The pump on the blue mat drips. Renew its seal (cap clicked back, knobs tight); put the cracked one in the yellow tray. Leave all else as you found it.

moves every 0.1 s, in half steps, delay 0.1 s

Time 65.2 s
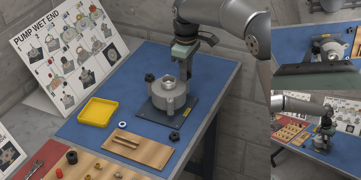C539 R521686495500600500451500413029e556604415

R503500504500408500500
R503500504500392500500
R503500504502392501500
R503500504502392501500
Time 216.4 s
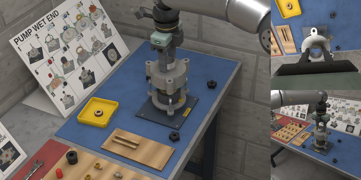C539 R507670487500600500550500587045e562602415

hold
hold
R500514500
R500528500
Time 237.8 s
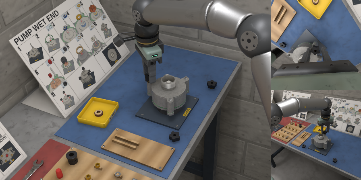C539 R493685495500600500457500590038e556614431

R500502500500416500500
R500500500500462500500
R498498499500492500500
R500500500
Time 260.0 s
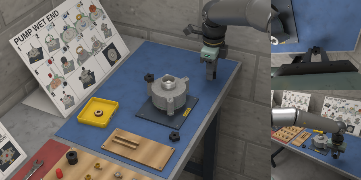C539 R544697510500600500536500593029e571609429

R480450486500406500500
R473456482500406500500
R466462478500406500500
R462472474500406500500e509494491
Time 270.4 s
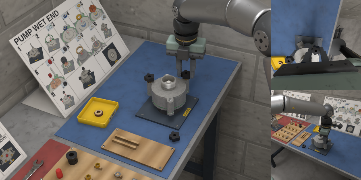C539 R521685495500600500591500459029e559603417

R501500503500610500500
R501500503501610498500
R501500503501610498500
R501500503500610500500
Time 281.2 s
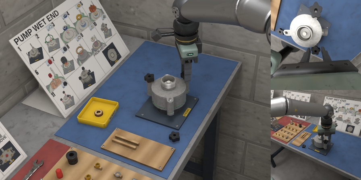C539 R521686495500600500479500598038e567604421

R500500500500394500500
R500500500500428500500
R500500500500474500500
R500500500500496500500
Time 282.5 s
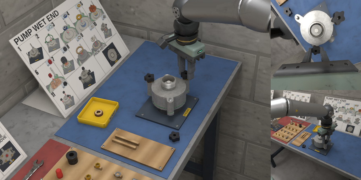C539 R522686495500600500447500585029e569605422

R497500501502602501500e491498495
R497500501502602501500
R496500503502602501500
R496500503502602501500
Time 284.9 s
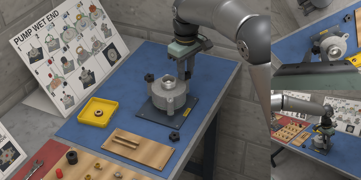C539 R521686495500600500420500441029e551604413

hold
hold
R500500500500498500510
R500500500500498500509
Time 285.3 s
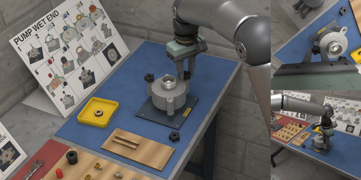C539 R521686495500600500413500450029e550604412

R500500500500500500500
hold
R500500500500482500500
R500500500500440500500
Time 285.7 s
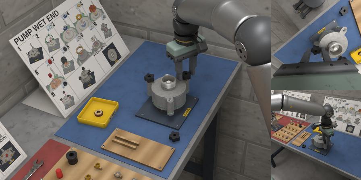C539 R521686495500600500413500450038e550604412

R502500501500406500500
R500500500500394500500
R500500500500392500500e522498509
R500500500500390500500
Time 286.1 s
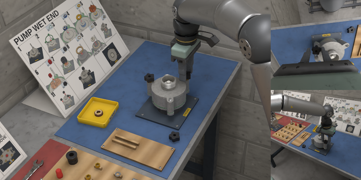C539 R521686495500600500459500409038e552604413

R500500500500390500500
R498500499500392500500
R500500500500392500500
R500500500500392500500
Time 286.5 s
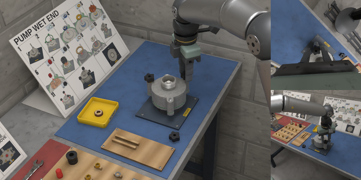C539 R521686495500600500540500409038e556604415

R500500500500392500500
R500500500500392500500
R500500500501392498500
R500500500501392498500
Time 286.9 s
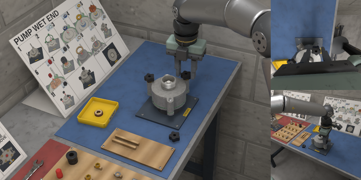C539 R521686495500600500595500469038e559604416

R500500500498392499500
R500500500498392499500
R500500500500392500500e521500511
R500500500500392500500
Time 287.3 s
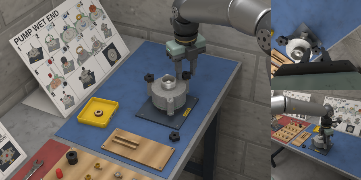C539 R521686495500600500587500549038e562604418

R502500501500392500500
R498502499500390500500
R500500500500390500500
R500500500500392500500
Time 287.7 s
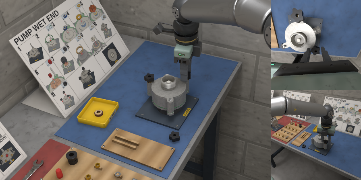C539 R521686495500600500521500598038e566604420

R500500500500392500500
R500500500500392500500
R500500500500410500500
R500500500500452500500
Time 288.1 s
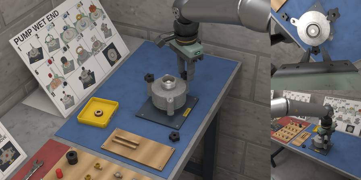C539 R521686495500600500442500581038e569605422

hold
hold
R500500500500500500463
hold
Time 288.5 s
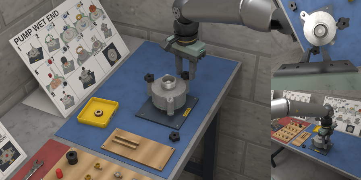C539 R521686495500600500426500567038e570605422

R499500502
hold
R499500502500516500500
R499500502500556500500
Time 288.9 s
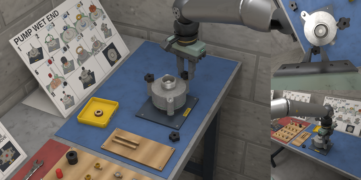C539 R521686495500600500425500567029e570605422

R499500502500588500500
R499500502500598500500
R499500502500598500500
R499500502500600500500e491498495
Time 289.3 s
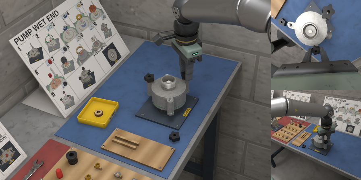C539 R521686495500600500472500596029e568604421

R499500502500600500500
R499500502500600500500
R499500502500600500500
R498500504500600500500
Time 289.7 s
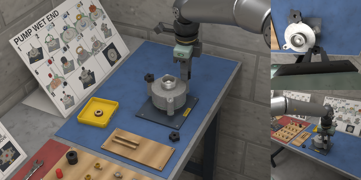C539 R521686495500600500546500589029e565604419

R498500504500600500500
R498500504500600500500
R498500504500600500500
R498500504500600500500
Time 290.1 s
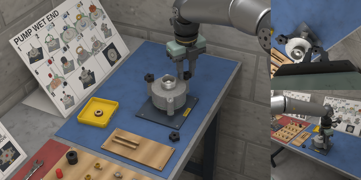C539 R521686495500600500594500533029e562603418

R498500504500600500500
R498500504500600500500
R499500502500600500500
R501500503500600500500e493502496
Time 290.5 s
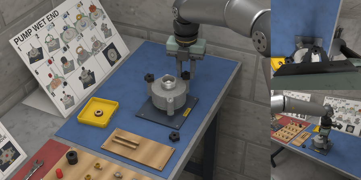C539 R521686495500600500591500459029e559603416

R501500503500600500500
R501500503500600500500
R501500503500592500500
R501500503500576500500
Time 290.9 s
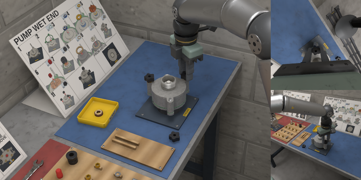C539 R521686495500600500538500408029e556604415

R501500503500562500500
R501500503500556500500
R501500503500556500500
R499500502500556500500
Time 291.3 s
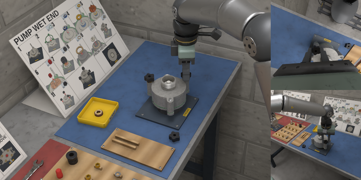C539 R521686495500600500489500401029e554604414

R499500502500556500500
R499500502500558500500
R501500503500550500500
R501500503500528500500
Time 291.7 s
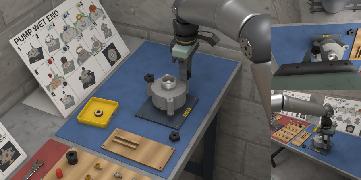C539 R521686495500600500451500413029e552604413

hold
hold
R502500501500506500512
hold
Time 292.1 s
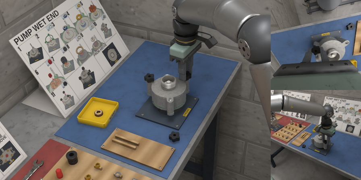C539 R521686495500600500442500419029e552604413

hold
hold
hold
hold
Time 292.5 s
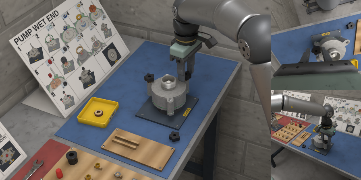C539 R521686495500600500440500420041e552604413

R498480499
R497462496501496498503
R494464477501472498500
R488478453500444500500
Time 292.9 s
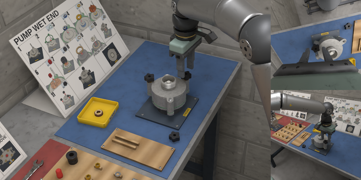C539 R521681494501600500443501418044e552604412

R481488432499424502500
R477494421500412500500
R474502418500408500500
R475508416500408500500
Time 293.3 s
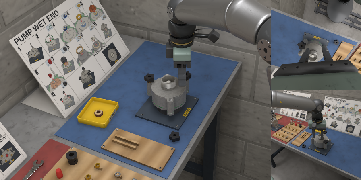C539 R517679479500600501501501400044e558599403

R476516419498408499500
R477526421498408499500
R478542428500408500500
R482554437500408500500
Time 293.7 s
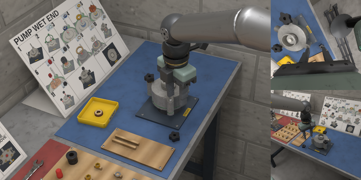C539 R511684461500600501566500425044e563596394

R488568453498408499500
R491574469498412499500
R495564484500428500500
R496546494500450500500
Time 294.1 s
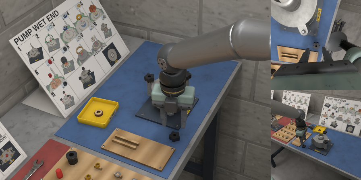C539 R509699452500600500599500483044e563595393

R499524497500474500500
hold
R502500501
hold
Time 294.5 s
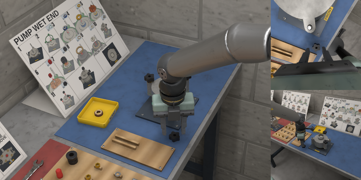C539 R509703451500600501600500501044e561596395

hold
hold
R499508502499498502500
R501516503
R501522503498498499500
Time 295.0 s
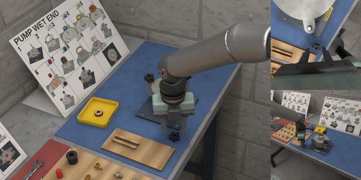C539 R509704452500600500600500501044e560596396

R500524500
R500518500500500500500
R500510500
R500504500
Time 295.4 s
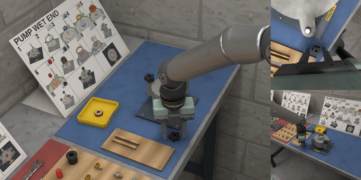C539 R509708452500600500600500502044e558597398

hold
R500500500500500500460
R500500500500500500460
R500500500500500500460
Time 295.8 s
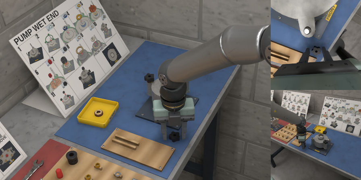C539 R509709452500600500600500502042e558597398

R500500500500500500490
R500500500500500500490
R500500500500500500490
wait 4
R500488500
R500474500500494500500
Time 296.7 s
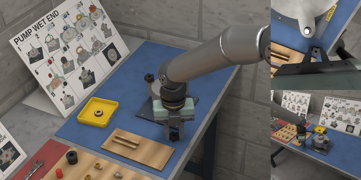C539 R509709452500600500600500502029e558597398

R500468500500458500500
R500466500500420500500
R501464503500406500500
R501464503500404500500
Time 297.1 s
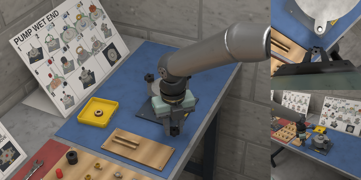C539 R509702452500600500594500533029e561596396

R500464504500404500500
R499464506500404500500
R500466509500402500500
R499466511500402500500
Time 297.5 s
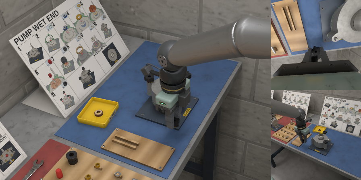C539 R509694453500600500547500588029e564595394

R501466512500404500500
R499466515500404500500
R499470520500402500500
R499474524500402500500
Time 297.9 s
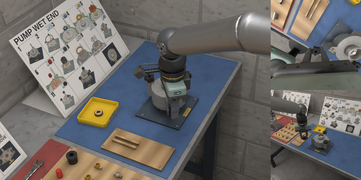C539 R509687456500600500474500597030e565595394

R497480528502402501500
R497486532502402501500
R498492535500402500500e499506529
R498496535500404500500e499508533
